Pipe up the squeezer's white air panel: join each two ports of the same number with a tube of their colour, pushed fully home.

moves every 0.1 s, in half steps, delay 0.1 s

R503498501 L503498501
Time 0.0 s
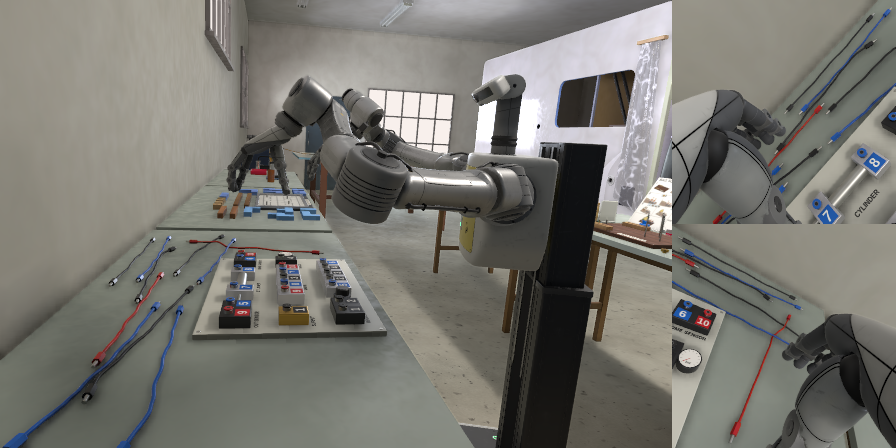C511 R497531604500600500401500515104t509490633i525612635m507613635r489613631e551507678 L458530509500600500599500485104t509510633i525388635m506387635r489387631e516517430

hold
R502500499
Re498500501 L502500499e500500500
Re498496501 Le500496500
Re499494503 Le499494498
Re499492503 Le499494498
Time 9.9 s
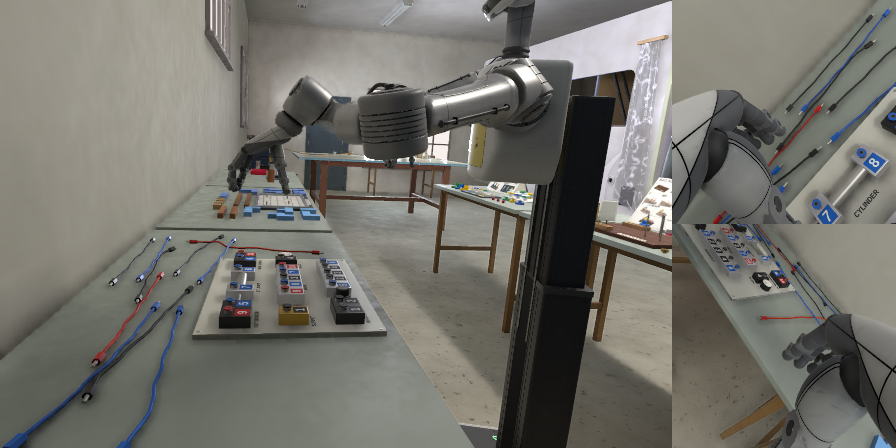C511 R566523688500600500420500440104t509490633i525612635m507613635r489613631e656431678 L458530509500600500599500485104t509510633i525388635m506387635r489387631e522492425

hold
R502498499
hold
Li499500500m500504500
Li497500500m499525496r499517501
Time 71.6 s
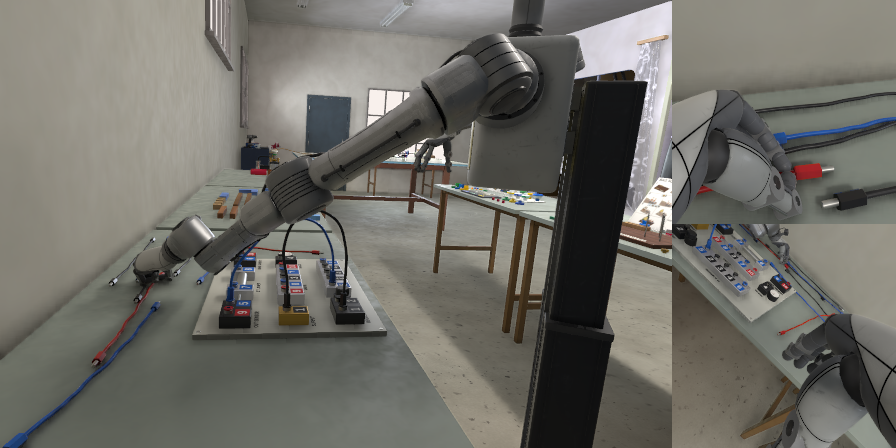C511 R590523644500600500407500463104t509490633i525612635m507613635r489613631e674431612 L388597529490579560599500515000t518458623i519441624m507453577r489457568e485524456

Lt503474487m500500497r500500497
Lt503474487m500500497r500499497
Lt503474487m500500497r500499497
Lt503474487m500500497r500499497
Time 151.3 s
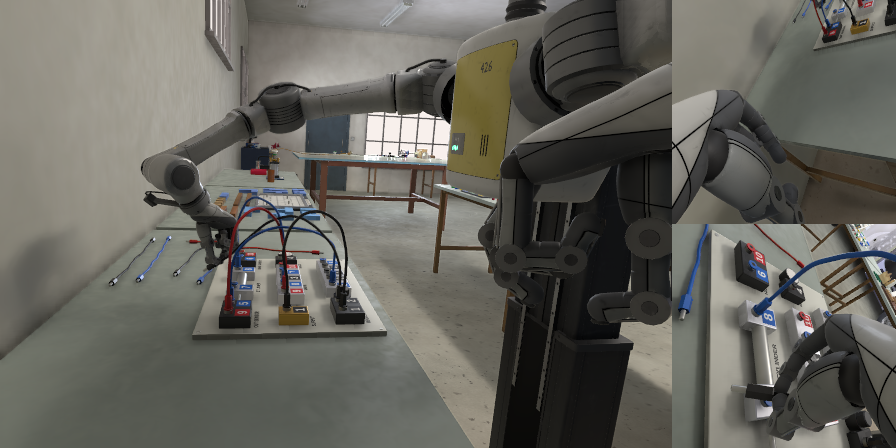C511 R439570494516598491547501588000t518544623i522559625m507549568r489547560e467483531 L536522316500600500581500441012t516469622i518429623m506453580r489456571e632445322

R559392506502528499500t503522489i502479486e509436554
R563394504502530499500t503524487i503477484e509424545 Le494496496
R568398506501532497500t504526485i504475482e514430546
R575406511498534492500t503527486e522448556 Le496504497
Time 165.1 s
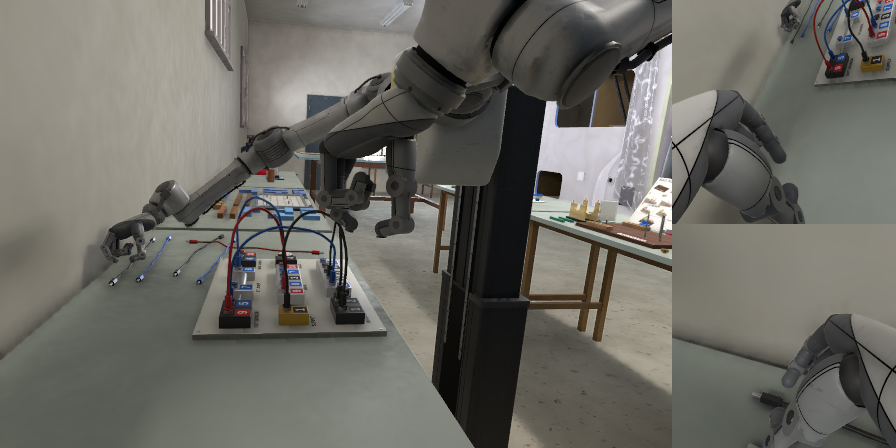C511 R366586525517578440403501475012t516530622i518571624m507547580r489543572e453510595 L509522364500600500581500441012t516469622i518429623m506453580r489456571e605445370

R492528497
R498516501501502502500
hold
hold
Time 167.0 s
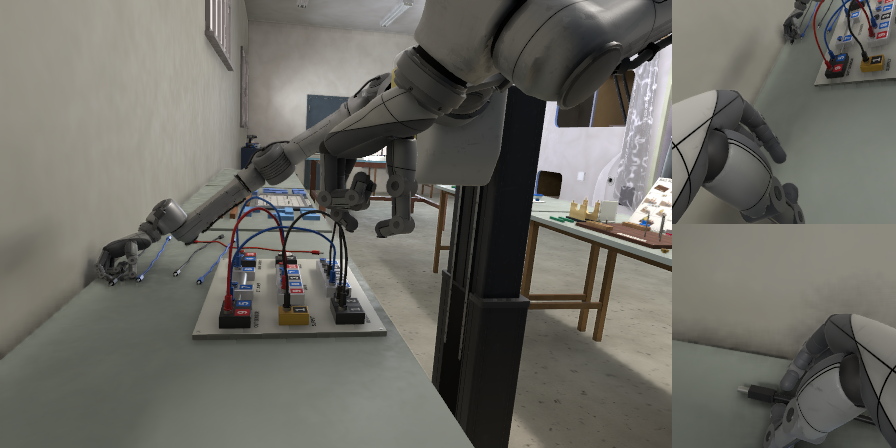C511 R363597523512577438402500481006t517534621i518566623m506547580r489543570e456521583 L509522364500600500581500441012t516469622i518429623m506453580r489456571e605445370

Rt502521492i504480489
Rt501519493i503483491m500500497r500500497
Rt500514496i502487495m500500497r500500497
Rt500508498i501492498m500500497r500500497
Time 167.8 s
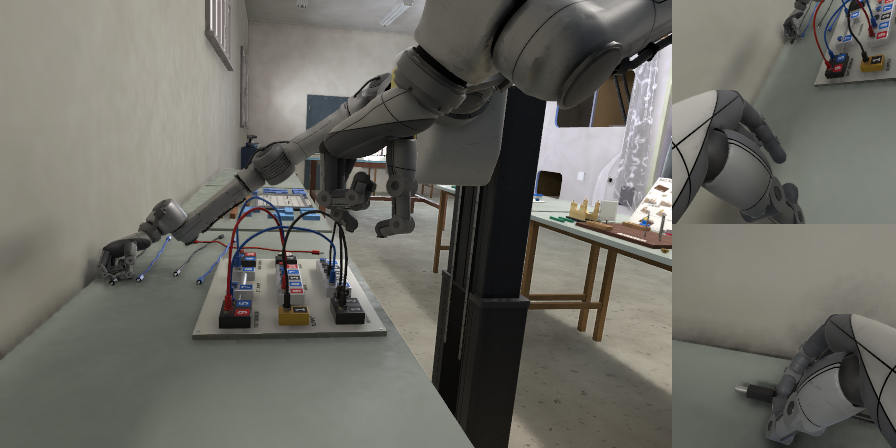C511 R362597523512577438402500481000t518542622i520558622m507547571r489545563e456521583 L509522364500600500581500441012t516469622i518429623m506453580r489456571e605445370

Rt501510496m500501498r500501498
Rt501511496m500501498
R504492504503498501500t501511496m500502499r500502499
R508472507503496501500t501511496
R518454518505488502500t501511496i501490495
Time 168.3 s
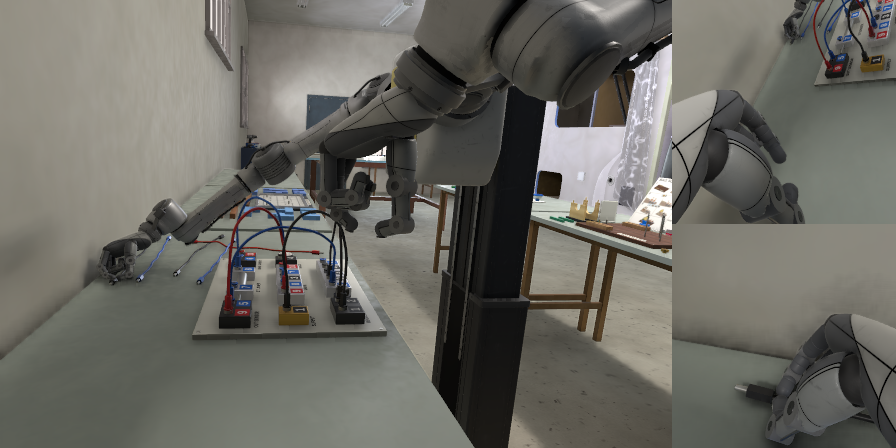C511 R363597523512578439402500481000t518542622i520557623m507548568r489546560e455520583 L509522364500600500581500441012t516469622i518429623m506453580r489456571e605445370

R539448537513476503500t501513495i502488494
R558454553519464506500t502516493i503486492
R573464564523452511500t502519491i502483490
R583474568527446513500t502521490i501481488
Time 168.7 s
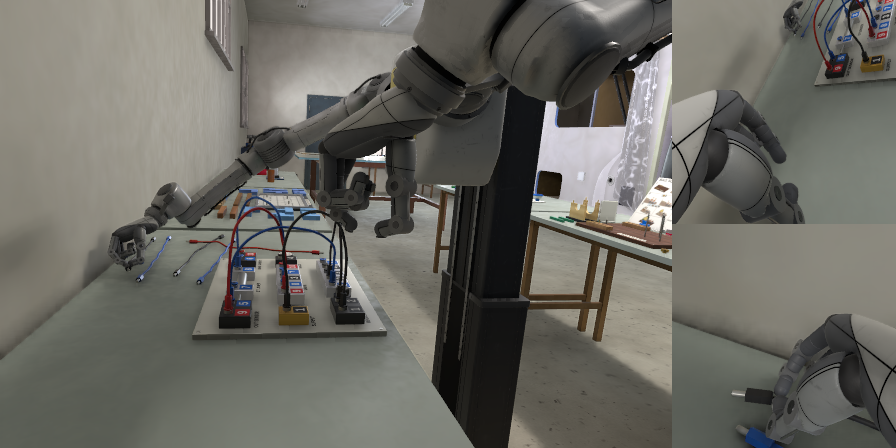C511 R370588530518584448406500466000t518542622i522557623m507549568r489547560e454508599 L509522364500600500581500441012t516469622i518429623m506453580r489456571e605445370

R589480565528444515500t503524488i504479486
R594480558527444518500t503525487i504478485
R599474549525446523500t503526486
R603470540525448528500t503526486i504478484
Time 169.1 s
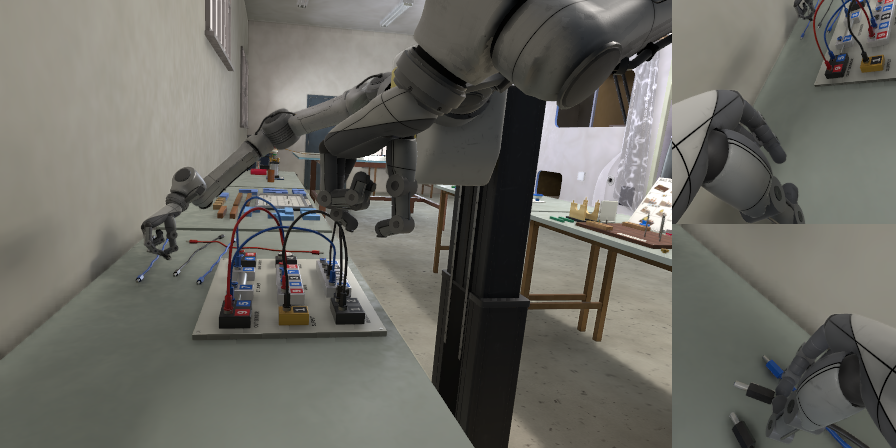C511 R389584544522594475427499432000t518542623i520556623m507549568r489547560e457494615 L509522364500600500581500441012t516469622i518429623m506453580r489456571e605445370

R607466531522448531500t503526486
R611464525521450532500t503526486
R613460519518450536500t503526486
R615456516514452538500t503526486
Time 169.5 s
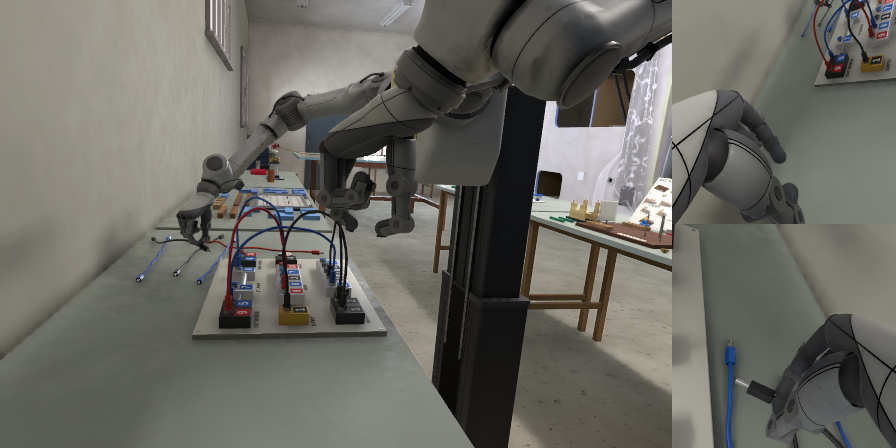C511 R410577552503600498456499410000t518542623i520556623m507549568r489547560e465478629 L509522364500600500581500441012t516469622i518429623m506453580r489456571e605445370

R618456512511452539500t503526486
R618456508507452541500t503526486
R614458500503452541500t503526486
R613462492500454540500t503526486
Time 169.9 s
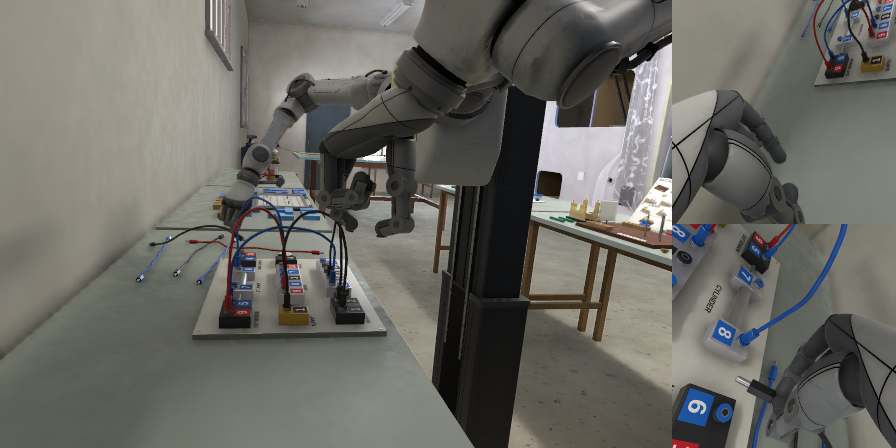C511 R434568555472596502490500400000t518542623i520556623m507549568r489547560e474463637 L509522364500600500581500441012t516469622i518429623m506453580r489456571e604445370

R612466482497454542500t503526486
R606470466492454542500t503526486
R597480449489454539500t503526486e519540520
R580492433487458536500t503526486e491562500
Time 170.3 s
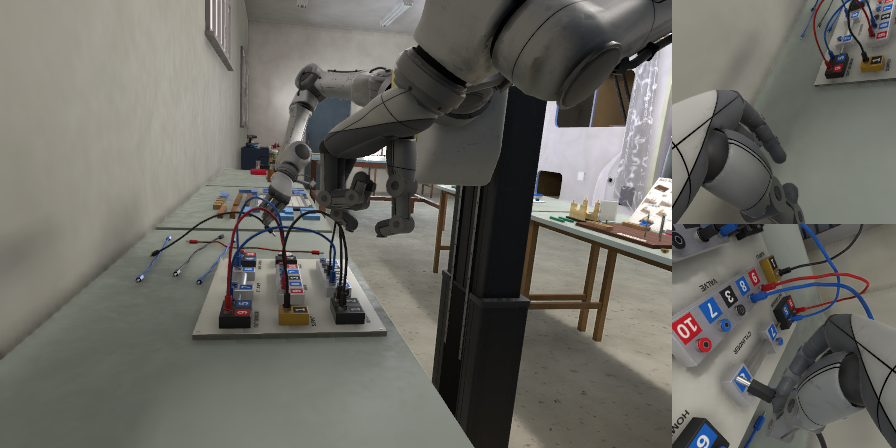C511 R455560550444582486524500403000t518542623i520556623m507549568r489547560e480456641 L509522364500600500581500441012t516469622i518429623m506453580r489456571e604445370

R558506415486464530500t503526486e455574473
R538516407487470522500t503526486e442584456 Le499504498
R524526414488478517500t503524488i504479486
R519532430491482513500t503526486i504477484
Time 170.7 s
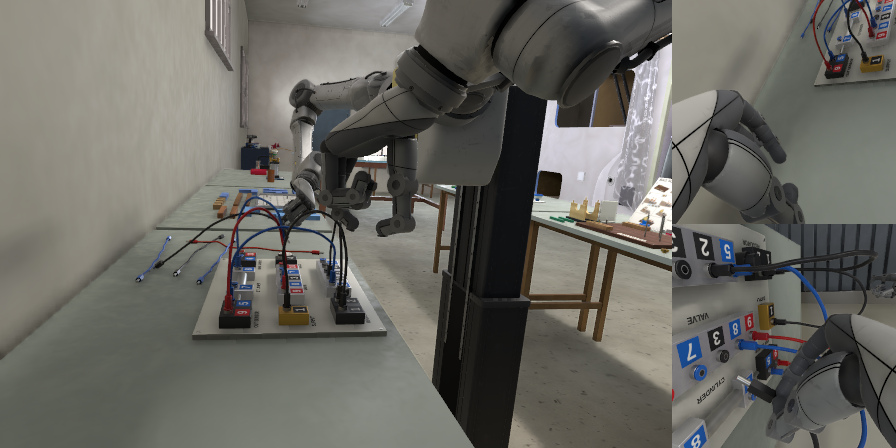C511 R468560532434565463549500413000t518542623i520556623m507549568r489547560e474472637 L509522364500600500581500441012t516469622i518429623m506453580r489456571e604445370

R518538451494486510500t503526486
R513540469495492507500t504527486i505477484
R506536486497496504500t503526487i504478485
R503526496t502520490i503483489m500500499r500500499e488516486
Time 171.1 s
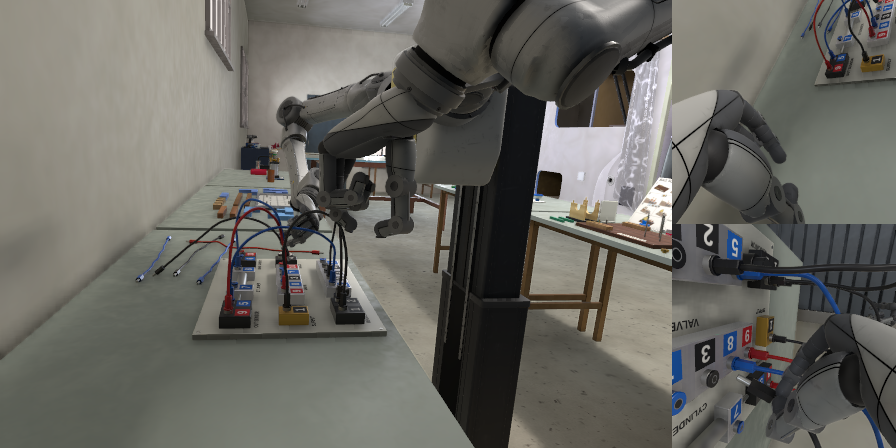C511 R471567519434558453557500418000t518542623i520556624m507549568r489547560e466486628 L509522364500600500581500441012t516469622i518429623m506453580r489456571e605446370

R503512501t502517492i503486491e493506490
Rt502515493i502487493
Rt502515493i502488493
Rt502515493r500500501
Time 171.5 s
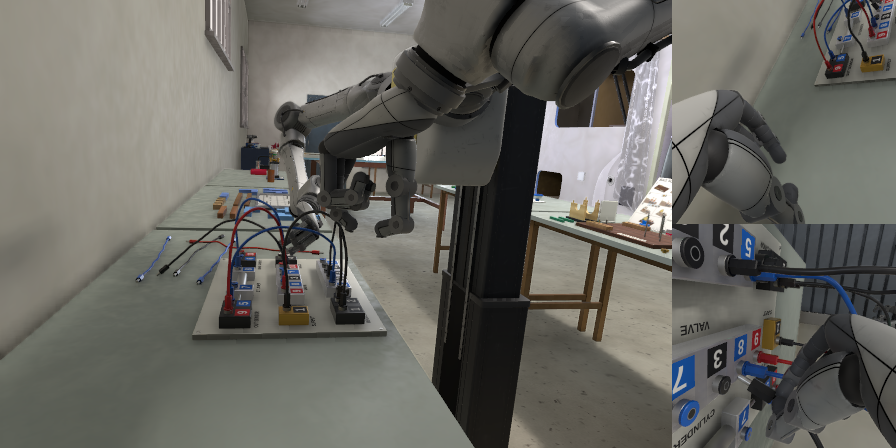C511 R471571519434558452558500419000t518542624i520556624m507549567r489547559e465489626 L509522364500600500581500441012t516469622i518429623m506453580r489456571e605446370

Rt502514494
Rt502514494m500500501
Rt502514494
Rt502514494
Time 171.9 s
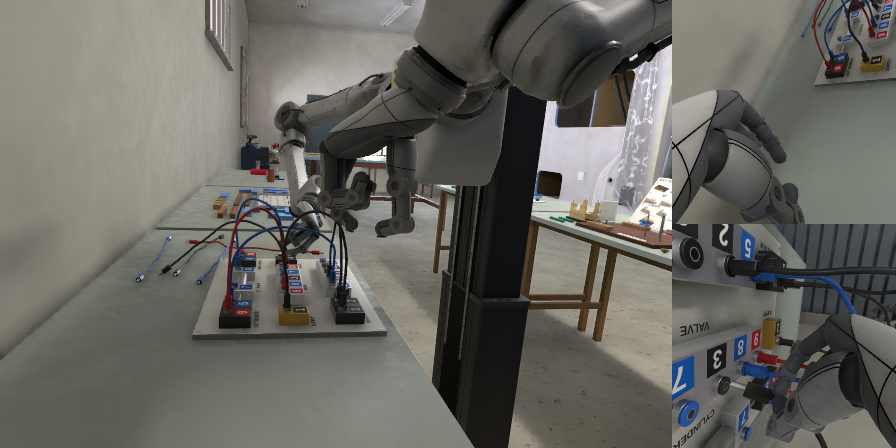C511 R471571519434558452558500419000t518543623i523556624m507549567r489547560e465488626 L509522364500600500581500441012t516469622i518429623m506453580r489456571e605446370

Rt502514494
R497500499495500498500t502514494
R491502496491500496500t502514494
R488504495489500492500t502514494
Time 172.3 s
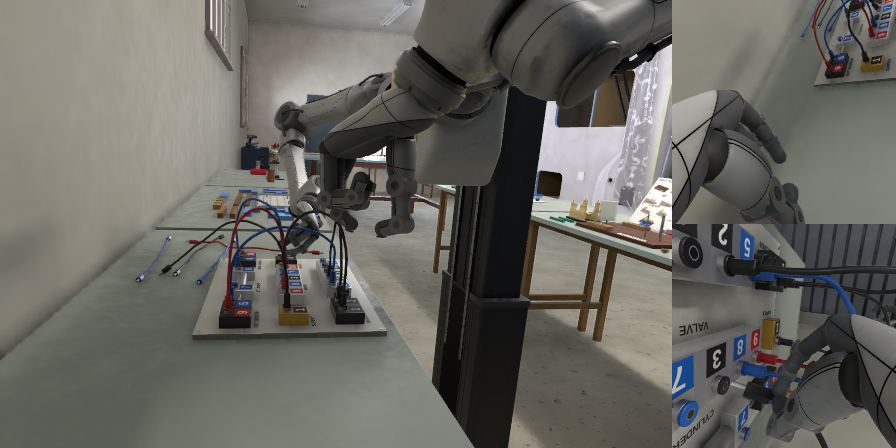C511 R470571518434557452558498419000t518543624i523556624m507549568r489547560e465489627 L509522364500600500581500441012t516469622i518429623m506453580r489456571e605446370

R488504495489500492500t502514494
R493502499t502516492i499486491
R498500501497500499500t503519490i500483489
Rt502515493i500487492m500500499
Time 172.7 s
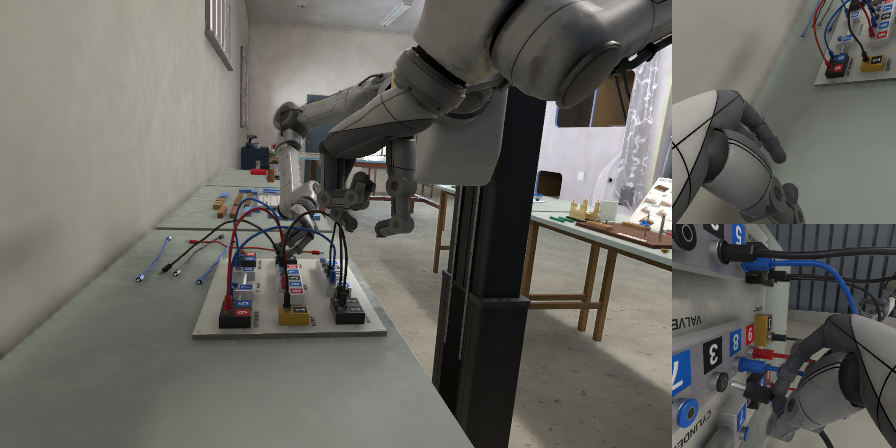C511 R468572517437557448558490419000t518543624i523556624m507549568r489547560e464489626 L509522364500600500581500441012t516469622i518429623m506453580r489456571e605446370

Rt502515494i501488493
Rt502515493
Rt502515493
Rt502515493i502487493m500500501
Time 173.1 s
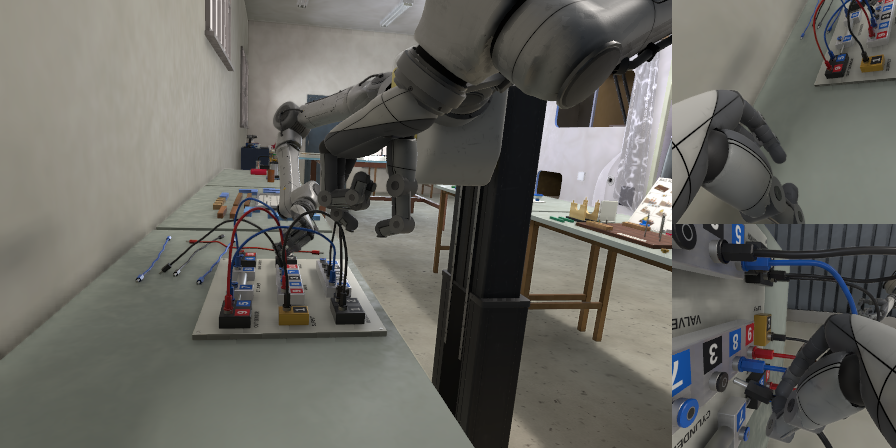C511 R468572517437557448558490419000t518542624i520556624m507549567r489547560e464489626 L509522364500600500581500441012t516469622i518429623m506453580r489456571e605446370

R503498501501500502500t502515493
R505498502503500505500t502515493
R508498503505500511500t502515493
R509498504505500513500t502515493
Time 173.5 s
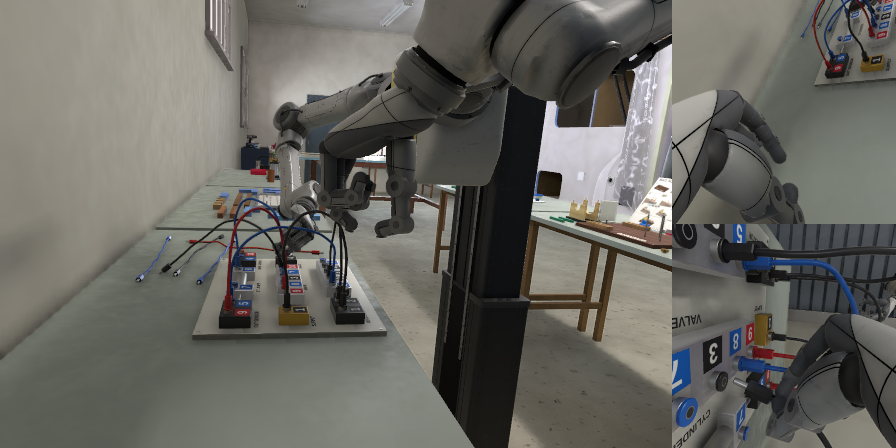C511 R468572517436556448558491419000t518542624i520556624m507549568r489547560e465489626 L509522364500600500581500441012t516469622i518429623m506453580r489456571e605446370

R507500505505500513500t502516493
R505500506505500513500t502516493
R506500504504500512500t502516493
Rt502516493i502487492
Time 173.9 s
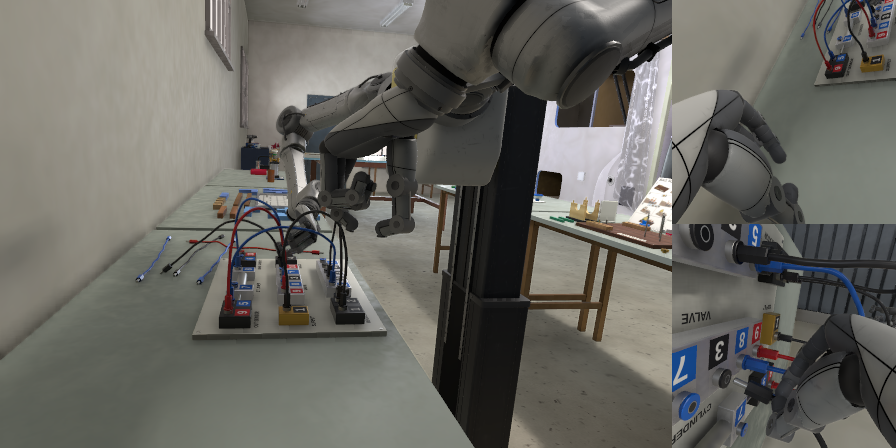C511 R469572517430552450558500419000t518542624i520556624m507549568r489547560e467492627 L509522364500600500581500441012t516469622i518429623m506453580r489456571e605446370

R504500503501500502500t502516493
Rt502516493
Rt502515492
Rt502515492
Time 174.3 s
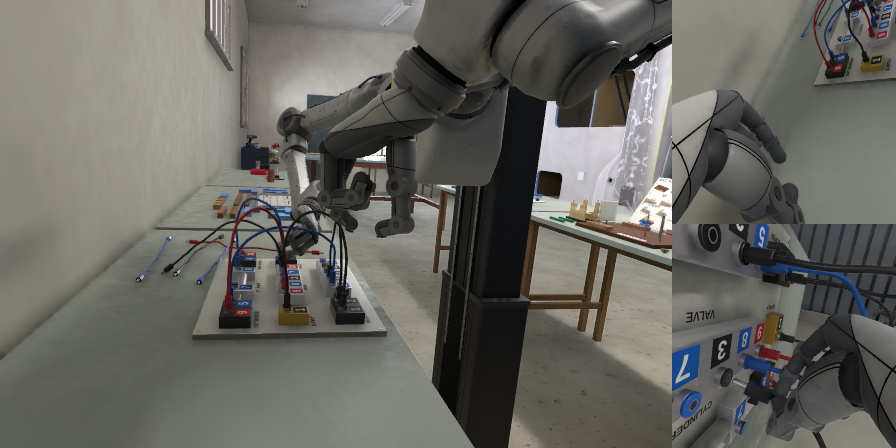C511 R469572518429551451558503419000t518543624i522556625m507549568r489547560e467493627 L509522364500600500581500441012t516469622i518429623m506453580r489456571e605446370

Rt502515492
R501500502497500499500t502515493
R501502502495500498500t502515493
R502504504496500496500t502515492
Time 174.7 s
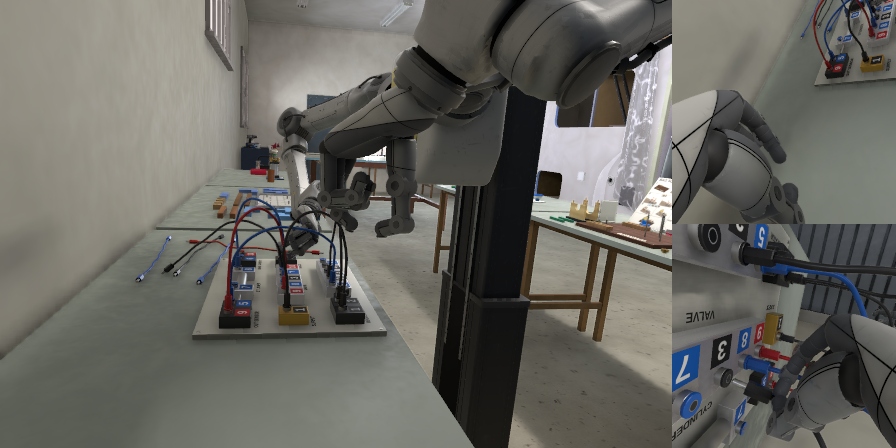C511 R469572518429550450558502419000t518543624i522556625m507549568r489547560e467493627 L509522364500600500581500441012t516469622i518429623m506453580r489456571e605446370

R502504504t502515492
R501504502t502515492
R501504502t502515493
R504502503t502515493
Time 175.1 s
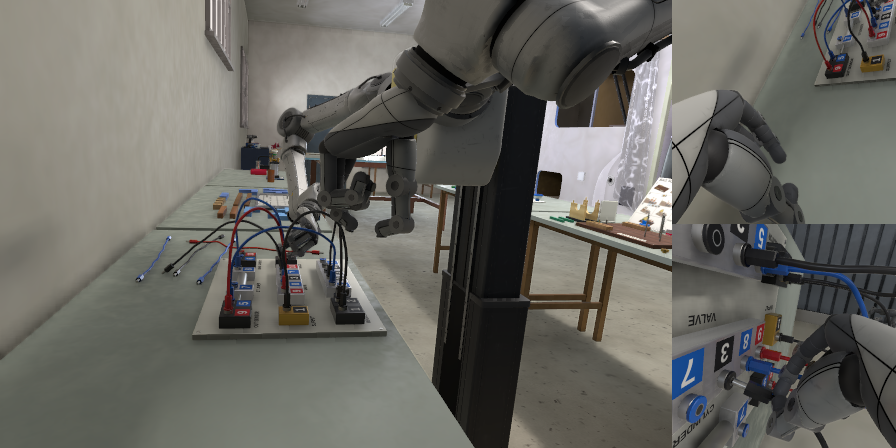C511 R469573518430551449558499419000t518543624i522556625m507549568r489547560e467493627 L509522364500600500581500441012t516469622i518429623m506453580r489456571e605446370

R506500504t502515493
R510500506t502515492
R511500508t502515492
R509500509t502515492
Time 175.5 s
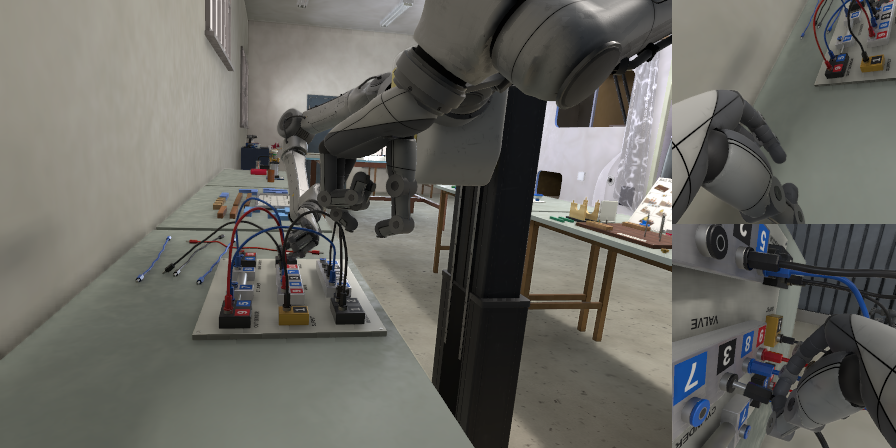C511 R470573518430551450558499419000t518543624i522556625m507549568r489547560e468494628 L509522364500600500581500441012t516469622i518429623m506453580r489456571e605446370

R509500509t502515493
R508500507t502515493
Rt502515493
Rt502515492
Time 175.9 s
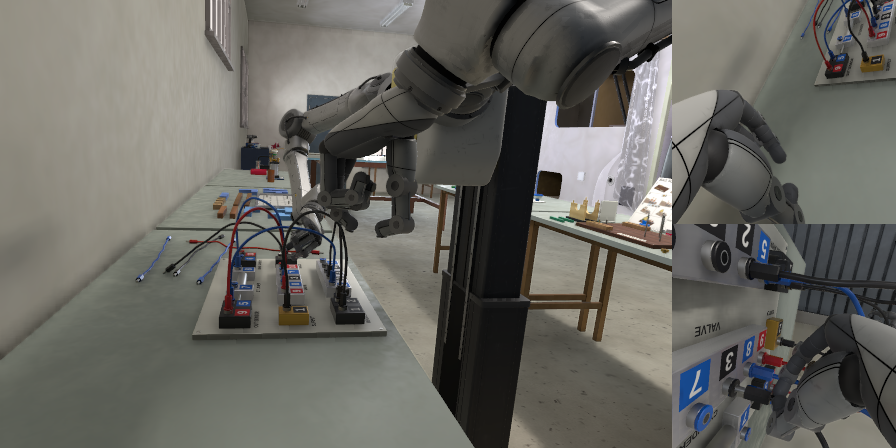C511 R472574519430551449558499419000t518543624i522556625m507549568r489547560e469494629 L509522364500600500581500441012t516469622i518429623m506453580r489456571e605446370

Rt502515492
Rt502515493
Rt502515493
R501502502t502515493
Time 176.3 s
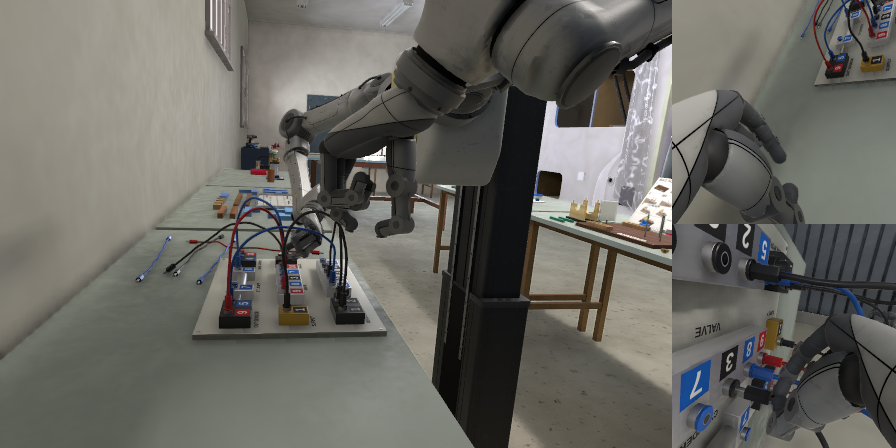C511 R472574520430551449558499419000t518543624i522556625m507549568r489547560e469494629 L509522364500600500581500441012t516469622i518429623m506453580r489456571e605446370

R501506502t502515493
R504508503t502515493
R504506503t502513493i500488492m500499501r500499501
Rt500504496i499496496m500499505r500498504
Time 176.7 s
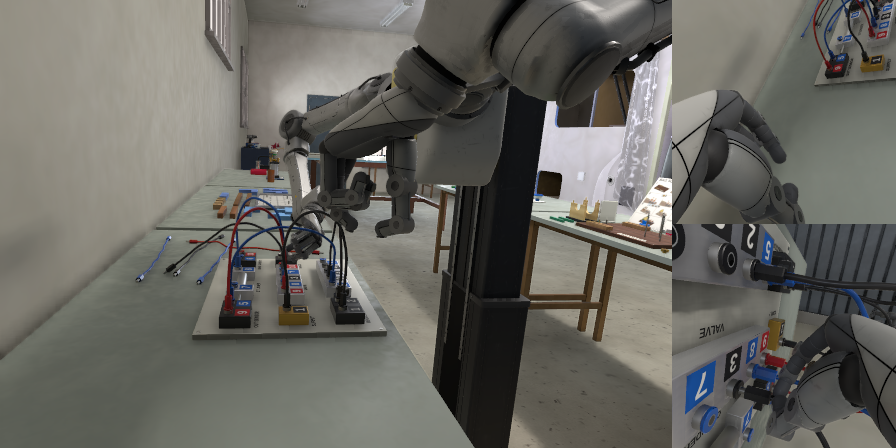C511 R472575520430551450558499419000t518543624i522556625m507549568r489547560e469495628 L509522364500600500581500441012t516469622i518429623m506453580r489456571e605446370

Rt499494498i498508499m500500507r500499506
Rt499492499i498512500m500499510r500497508
Rt499491500i497512501m500499508r500498507
R501498502498500501500t499495500i498506500r500499505
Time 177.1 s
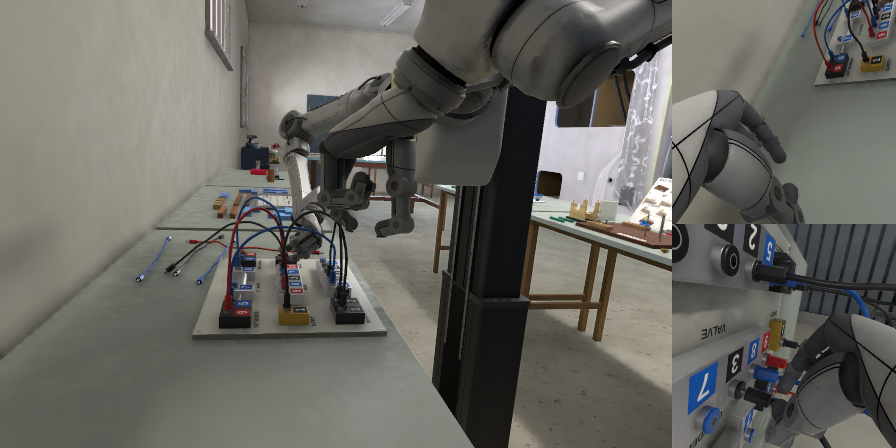C511 R472575520430551450558499419003t517537622i520565624m507547577r489544568e469495628 L509522364500600500581500441012t516469622i518429623m506453580r489456571e605446370

Ri499501500
hold
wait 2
R496498496
R488498490t500502500i500498500
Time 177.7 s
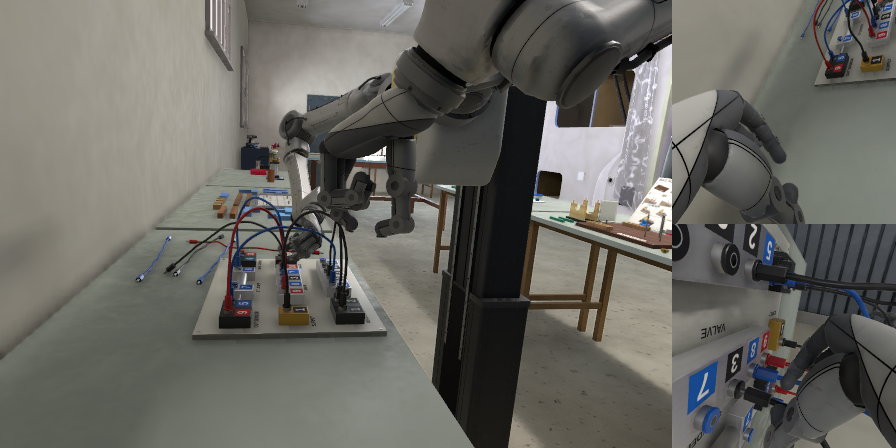C511 R472575520430550449558499419008t517533622i518568624m507547580r489544571e469495628 L509522364500600500581500441012t516469622i518429623m506453580r489456571e605446370

R490498494t501505500i501495500
Rt501505500i501494500
Rt501505500i501494500
Rt501505500i500494500
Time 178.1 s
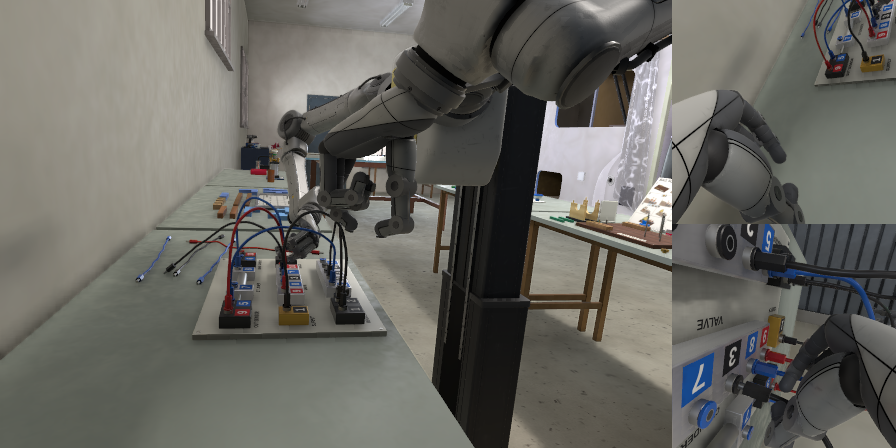C511 R470575518430550449558499419002t517537623i519564624m507547580r489544571e468495627 L509522364500600500581500441012t516469622i518429623m506453580r489456571e605446370

Rt501506500i500494500
Rt501506500i501494499
Rt501507499i501494498
Rt501507497i501493496
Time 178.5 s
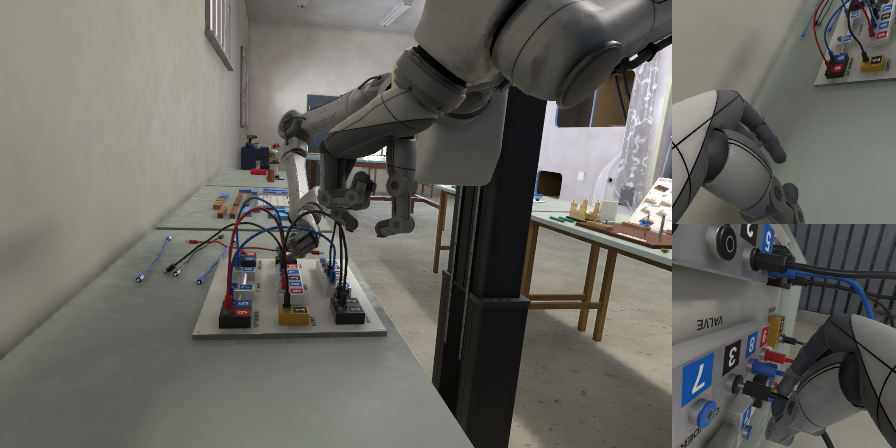C511 R470575518430550449558499419000t518540624i519559625m507547580r489544571e468495627 L509522364500600500581500441012t516469622i518429623m506453580r489456571e605446370

Rt502516493i503484491m500500497r500500497
Rt503525487i505476484
Rt504528486i506474482m500500496r500500497
Rt504527486m500500497r500500497
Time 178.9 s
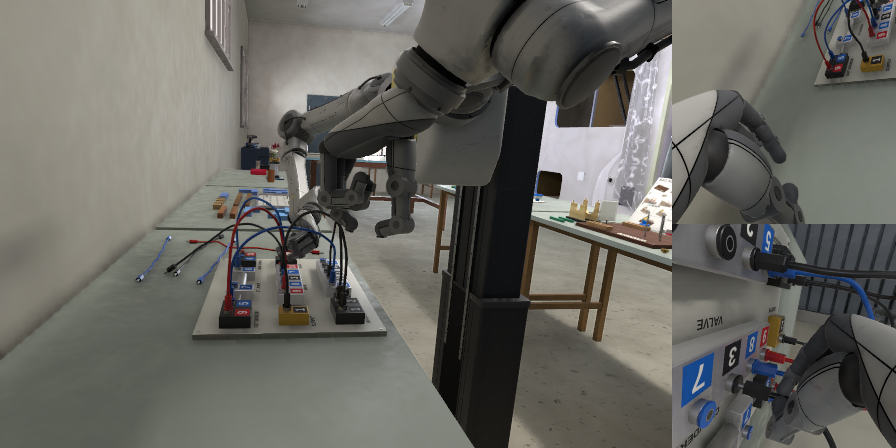C511 R470575518430550449558499419000t518541623i519558625m507547578r489544569e468495627 L509522364500600500581500441012t516469622i518429623m506453580r489456571e605446370

Rt504527486m500500497r500500497
Rt504527486m500500497r500500497
Rt504527486m500500497r500501497
Rt504527486m500500497r500501497
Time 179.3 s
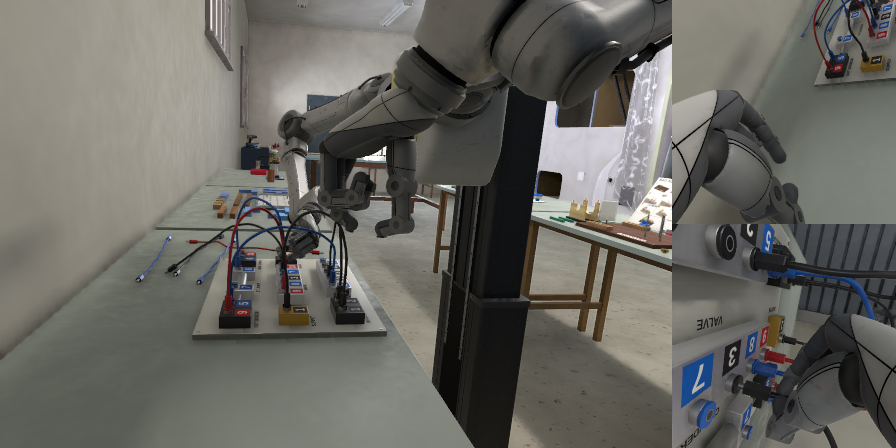C511 R470575518430550449558499419000t518542623i519558625m507547574r489544566e468495627 L509522364500600500581500441012t516469622i518429623m506453580r489456571e605446370

Rt504527486m500500497r500501497
Rt504527486m500500497r500501497
Rt504527486m500500497
R501500502t504527486m500501498r500501499
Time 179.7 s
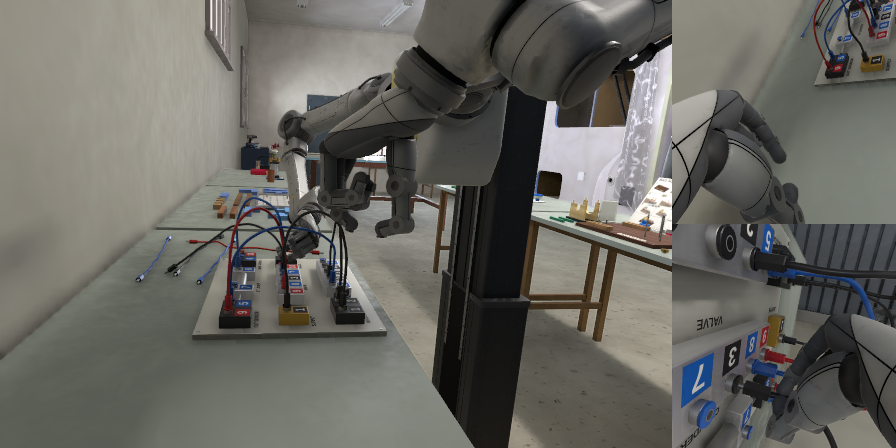C511 R470575518430550449558499419000t518542623i519558625m507547570r489545562e468495627 L509522364500600500581500441012t516469622i518429623m506453580r489456571e605446370

Rt504527486m500501498
Rt504527486
R502500504t504527486
Rt504527486
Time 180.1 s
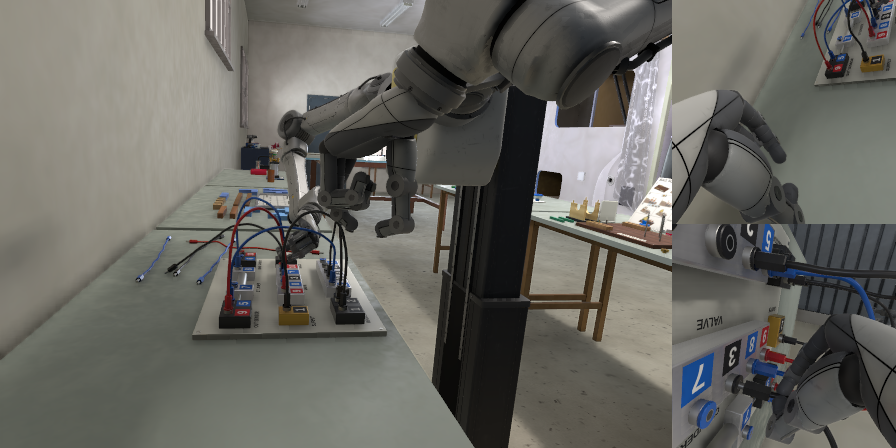C511 R470575518430550449558499419000t518542623i519558625m507548568r489546561e468495627 L509522364500600500581500441012t516469622i518429623m506453580r489456571e605446370

R502504504t504527486
R502508504t504527486
R504514503t504527486
R504516503t504527486
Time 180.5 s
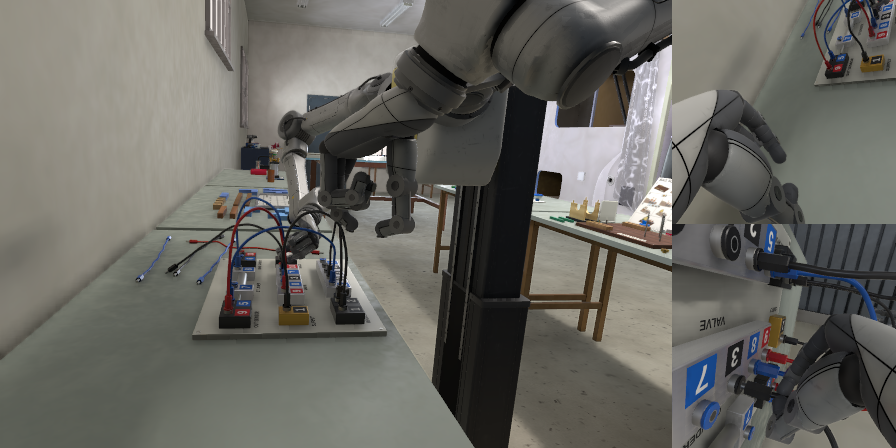C511 R470576518430550449558499419000t518542623i519558624m507548567r489546561e468495627 L509522364500600500581500441012t516469622i518429623m506453580r489456571e605446370

R502514504t504527486
Rt504527486
Rt504527487
Rt504527487
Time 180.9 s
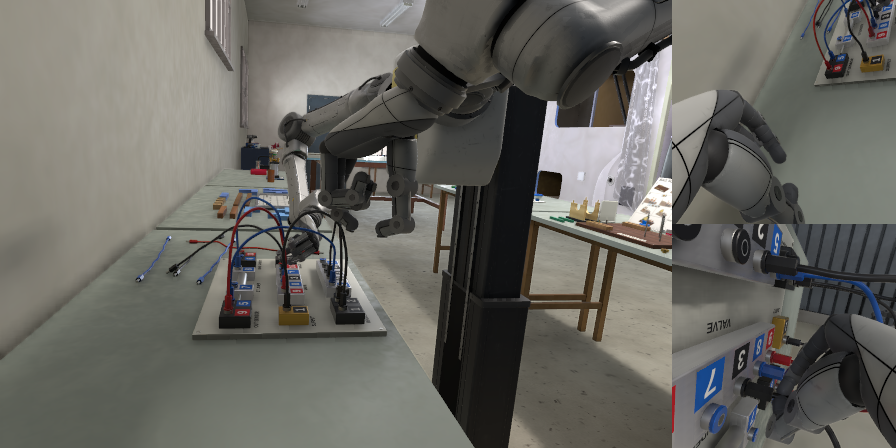C511 R470577518430550449558499419000t518542623i519558624m507548567r489546561e468497627 L509522364500600500581500441012t516469622i518429623m506453580r489456571e604446370

Rt504527487
R501502502t504527487
R501494502t504527487
R501492502t503524488i505478485m500500501
Rt501510495i502491493m500500504r500499504
Rt499495499i500507498m500499510r500497507
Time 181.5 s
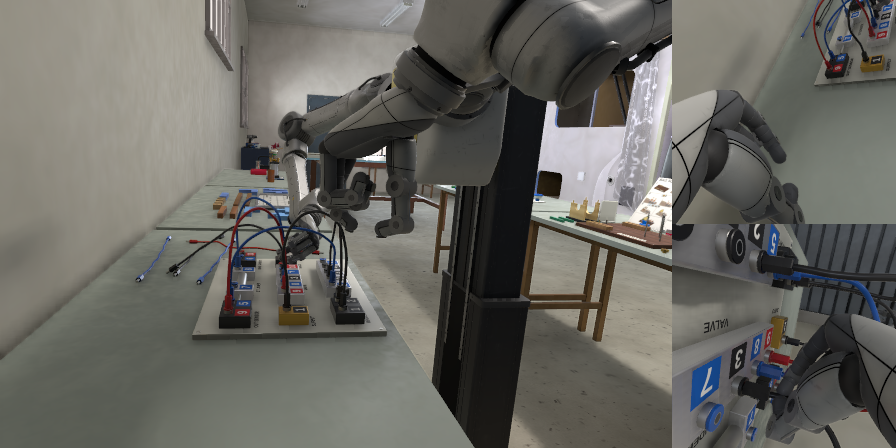C511 R470576518430551449558499419000t518542623i519558624m507548568r489546561e468496627 L509522364500600500581500441012t516469622i518429623m506453580r489456571e604446370

Rt498489500i498512500m500499507r500497508
Rt498488500i498513500r500499506
Ri499508501m499500502r500500504
Rt500498500i500502500m499500504
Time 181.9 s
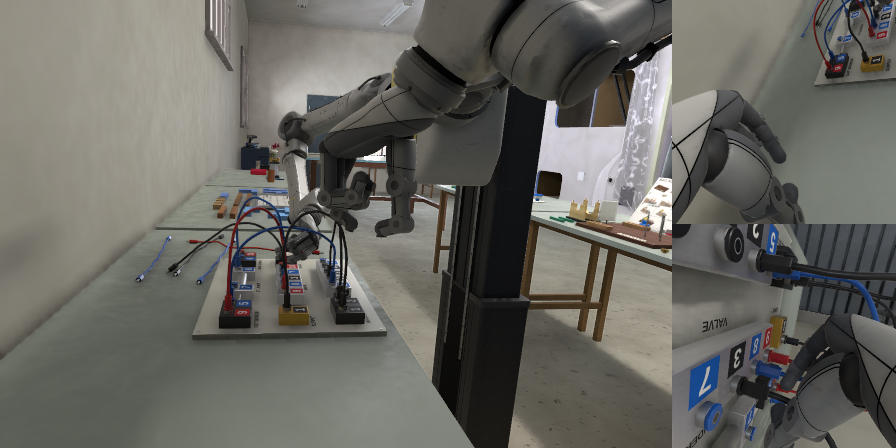C511 R470576518430550449558499419010t517533622i518569624m507547576r489543569e468496627 L509522364500600500581500441012t516469622i518429623m506453580r489456571e605446370

hold
R508492507i500499500
R522478518502500499500m500500501
R536456527507496492500
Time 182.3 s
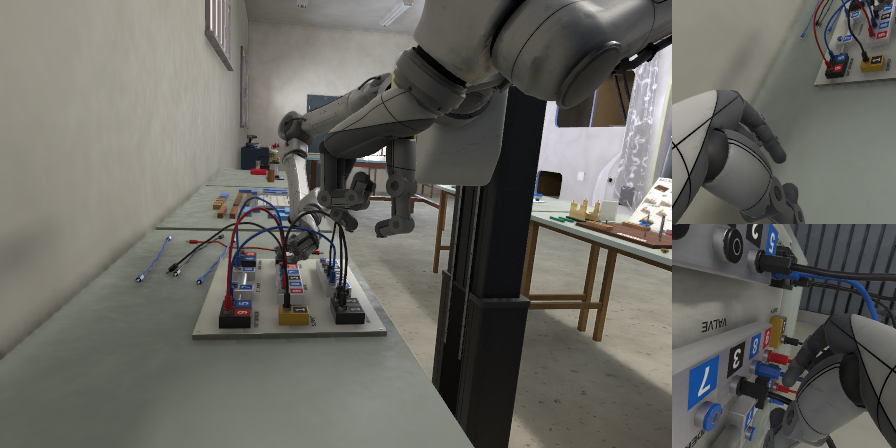C511 R471575519430550449558499419013t516530622i518572624m506547579r489543571e468496628 L509522364500600500581500441012t516469622i518429623m506453580r489456571e605446370

R539432529512490483500e508420529
R528410520522482473500e492380515
R508392503535474462500
R488388486543468456500
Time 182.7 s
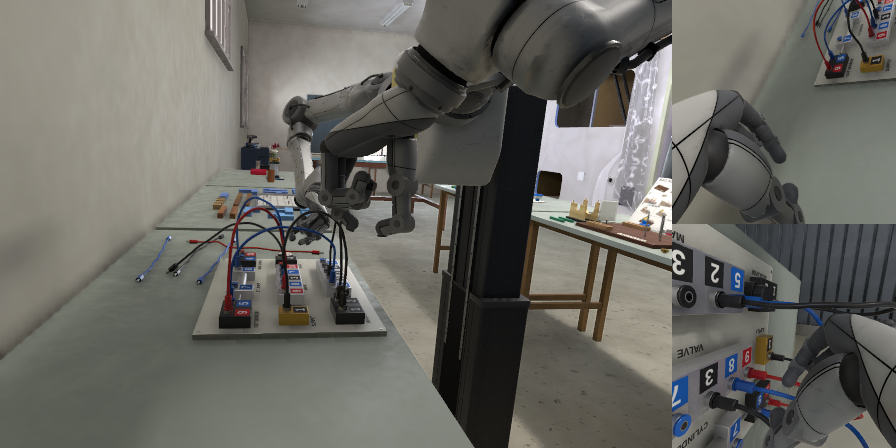C511 R478562524440563450564500423013t516530622i518571624m506547580r489543571e470479634 L509522365500600500581500441012t516469622i518429623m506453580r489456571e605446370

R475392477547466456500
R459402476548460462500
R440414479545452470500
R423428485537444479500
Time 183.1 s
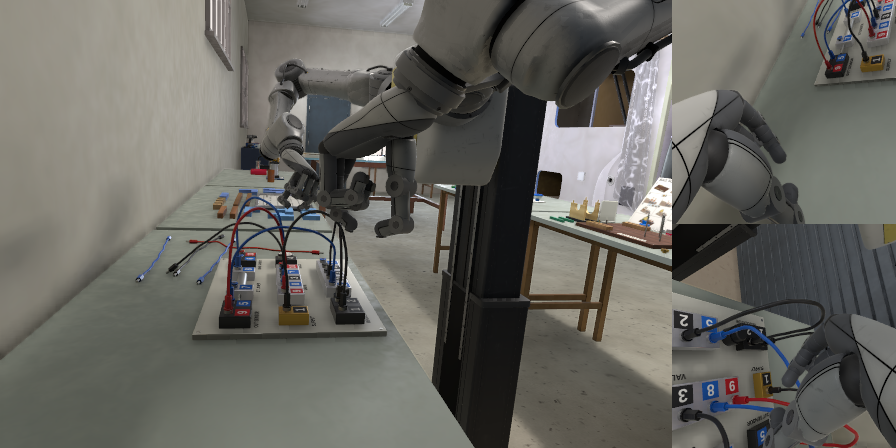C511 R474542521475590466581501442013t516530622i518571624m506547580r489543571e463454625 L509522364500600500581500441012t516469622i518429623m506453580r489456571e604445370

R411442491528436488500
R401460499520430495500
R394474504511428499500
R392490508505428502500
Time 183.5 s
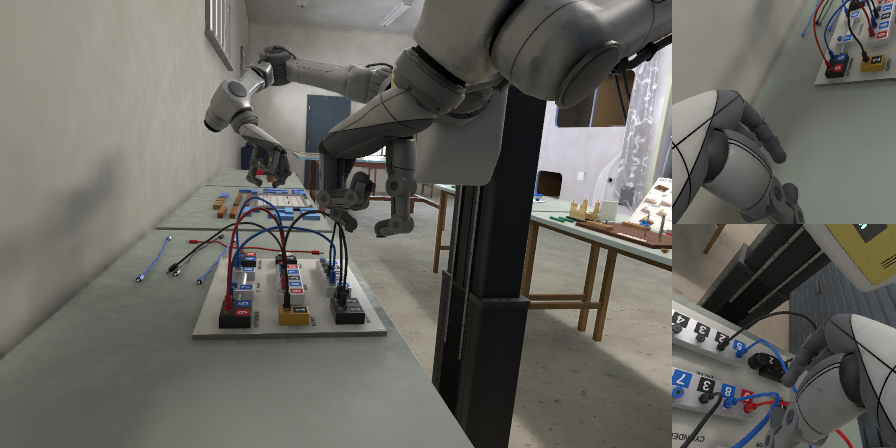C511 R456530520497598480599500485013t516530622i518571624m506547580r489543571e451448606 L509522364500600500581500441012t516469622i518429623m506453580r489456571e605445370

R391504515504428503500
R394520520504428503500e468516406
R395538524504426504500e473522406
R400558528505426506500e477530411
